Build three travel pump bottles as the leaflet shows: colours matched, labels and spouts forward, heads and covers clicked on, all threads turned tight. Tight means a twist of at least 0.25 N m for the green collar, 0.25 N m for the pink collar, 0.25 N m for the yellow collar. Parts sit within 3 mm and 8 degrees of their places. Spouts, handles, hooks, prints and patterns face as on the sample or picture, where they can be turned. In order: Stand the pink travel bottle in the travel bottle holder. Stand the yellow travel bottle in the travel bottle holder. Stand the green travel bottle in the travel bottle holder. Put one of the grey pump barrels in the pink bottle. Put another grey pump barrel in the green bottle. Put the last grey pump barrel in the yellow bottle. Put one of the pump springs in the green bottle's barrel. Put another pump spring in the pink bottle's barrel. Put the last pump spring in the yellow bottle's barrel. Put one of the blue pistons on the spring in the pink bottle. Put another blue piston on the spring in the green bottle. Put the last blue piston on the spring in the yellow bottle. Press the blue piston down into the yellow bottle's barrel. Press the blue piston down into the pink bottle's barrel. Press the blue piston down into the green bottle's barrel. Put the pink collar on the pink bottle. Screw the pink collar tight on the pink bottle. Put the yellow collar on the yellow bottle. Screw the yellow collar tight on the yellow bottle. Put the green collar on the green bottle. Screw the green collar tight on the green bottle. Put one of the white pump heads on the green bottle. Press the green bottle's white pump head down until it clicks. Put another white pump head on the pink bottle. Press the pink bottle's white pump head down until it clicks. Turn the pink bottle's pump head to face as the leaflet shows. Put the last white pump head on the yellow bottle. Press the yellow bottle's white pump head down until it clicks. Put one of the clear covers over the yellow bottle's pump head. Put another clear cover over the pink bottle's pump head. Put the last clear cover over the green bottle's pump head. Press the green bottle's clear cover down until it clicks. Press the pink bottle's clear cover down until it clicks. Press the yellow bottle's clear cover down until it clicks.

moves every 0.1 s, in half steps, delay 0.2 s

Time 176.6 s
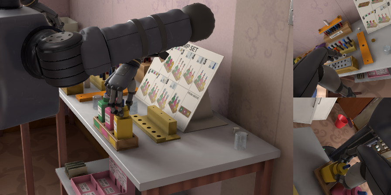C520 R483618552500600500436500423026t514527624i524568625m506568625r490543556l478542551e529544511 L408582647500600500427500431096t515512623i521394624m504394625r487393622l472396602e326581621

R499498502500504500500
hold
R500500502
R500500502502504500500
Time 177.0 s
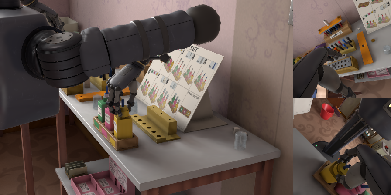C520 R483618552500600500423500436026t512527624i524567625m507569625r490543556l478542551e532544505 L408582647500600500427500431096t515512623i521394624m504394625r487393622l472396602e326581621

R500500502502520500500t510541481
R500500502500534500500
R500498502500526500500
hold
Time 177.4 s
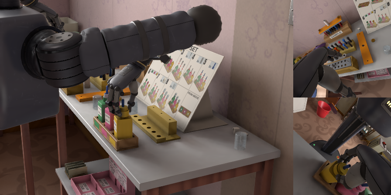C520 R483618552500600500418500443026t511527624i524567625m507569625r490543556l478542551e532544504 L408582647500600500427500431096t515512623i521394624m504394625r487393622l472396602e326581621

Rt513541480m498476489
hold
R499500502502504500500
R499500502502512500500
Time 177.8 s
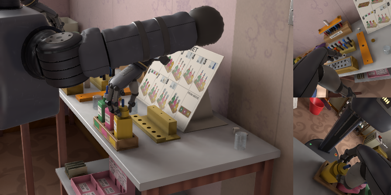C520 R483618552500600500414500449026t511527623i524567625m506569625r490543556l478542551e533544501 L408582647500600500427500431096t515512623i521394624m504394625r487393622l472396602e326581621

R499498502500516500500
R499498504500512500500
R499500504t514541480
hold
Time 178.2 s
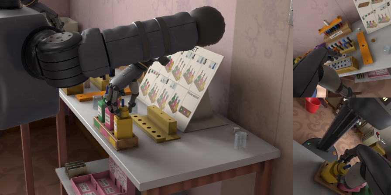C520 R483618551500600500411500455026t510527623i524567625m506569625r490543556l478542551e534544499 L408582647500600500427500431096t515512623i521394624m504394625r487393622l472396602e326581621

hold
hold
Rt515541479i497478491
R499498504500498502500t515538483i497480493m499479491
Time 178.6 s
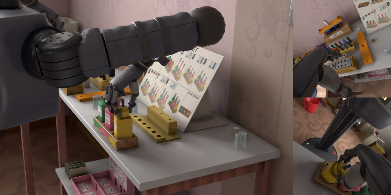C520 R483618551500600500410500456026t511527623i524567625m506569625r490543556l478542551e534544499 L408582647500600500427500431096t515512623i521394624m504394625r487393622l472396602e326581621

R499500502500476500500t515531488i496484495m499482493
R499500502502454500500t514523492i496488496m499486495
R499500502500444500500t512519494i497490497m500489496
R500500502500448500500t507515496i498491498m500491497
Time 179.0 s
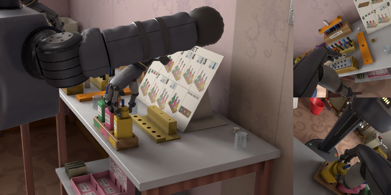C520 R483618552500600500417500444026t515526624i524567625m506568625r490543556l478542551e533544501 L408582647500600500427500431096t515512623i521394624m504394625r487393622l472396602e326581621

R502500500500468500500t502512497i499491498m500493497
Rt498510498i499492498m500494498
Rt496509498m500496498
Rt496509498m501497499
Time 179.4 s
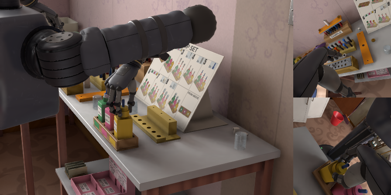C520 R483618552499600500438500422027t522526624i523569626m505567625r490543556l478542551e530545509 L408582647500600500427500431096t515512623i521394624m504394625r487393622l472396602e326581621

Rt497509498
Rt497509498i500494499
hold
Rt498508498i499495499
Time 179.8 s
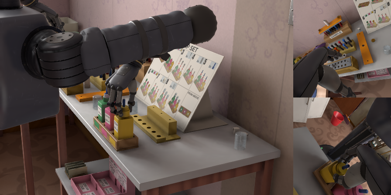C520 R483618552499600500437500422028t518525624i523568625m506568625r490543556l478542551e530545509 L408582647500600500427500431096t515512623i521394624m504394625r487393622l472396602e326581621

hold
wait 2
Rt498508499 L504502499
L511506495498502499500
R500500500 L518510491497504497500e514512505
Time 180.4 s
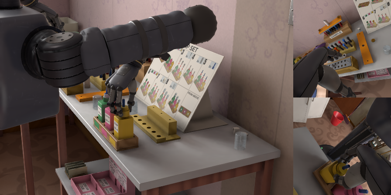C520 R483618552500600500437500422029t517524624i523568625m506568625r490543556l478542551e530545509 L408582647500600500427500431096t515512623i521394624m504394625r487393622l472396602e326581621

L526514489495506497500e521522509
L535518485495508497500e526522512
L543518481495510497500e529520515
L549516475495512495500e535522518
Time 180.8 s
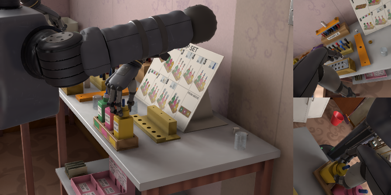C520 R483618552500600500437500422029t516524625i523568625m506568625r490543556l478542551e530544509 L412584645501600498425499433096t515512623i521394624m504394625r487393622l472396602e328583622

L554516470495514495500e540520519
L560514466497516497500e547518521
Rt498509498i500496499m500497499 L563510462500516498500e556514525
L563508457500518498500e556508525
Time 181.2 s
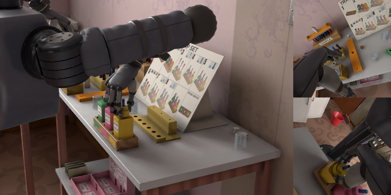C520 R483618552500600500437500422029t515524625i523568625m506568625r490543556l478542551e530544509 L422588640504600494420499440096t515512623i521394624m504394625r487393622l472396602e336587626

L561506456502520500500e553500524
L557502457504520499500e549494523
L553500456504518501500e549490523
L546500460504516501500e546488519
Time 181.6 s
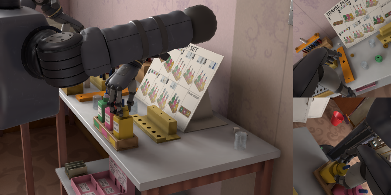C520 R483618552500600500437500422029t514524624i524568625m506569625r490543556l478542551e530544509 L436590631503600493412500452096t515512623i521394624m504394625r487393622l472396602e348588631

L539500466506514500500e541486516
L530500470507512502500e533486515
Rt501508498m500495499 L523498476505510503500e528486512
L516498483502508501500e518488508
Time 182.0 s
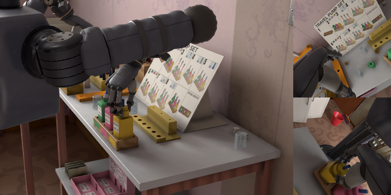C520 R483618552499600500437500422029t514525624i524568625m506569625r490543556l478542551e530545509 L446590623501600497407500463096t515512623i521394624m504394625r487393622l472396602e358586636

L508500490e507494504
hold
L500500500
hold
